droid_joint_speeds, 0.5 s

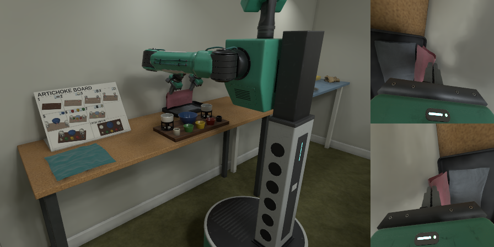R joints 79 35 -87 90 50 -69 -27, 754 -173 141, 57 -1 -82, -82 1 -57, 2. L joints 91 15 -105 81 58 -64 -12, 754 17 142, 57 -1 -82, 82 0 57, 2. Torso joints 641. Base. Camera -582 999 523, 72 -60 -35, -64 -77 -1

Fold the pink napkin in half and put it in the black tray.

[-0.02, -0.01, -0.01, -0.03, -0.01, 0.02, 0.00, 0.98, -0.02, -0.01, 0.00, -0.04, -0.01, 0.02, -0.01, 1.00, 0.000, 0.000, 0.000, 0.000]
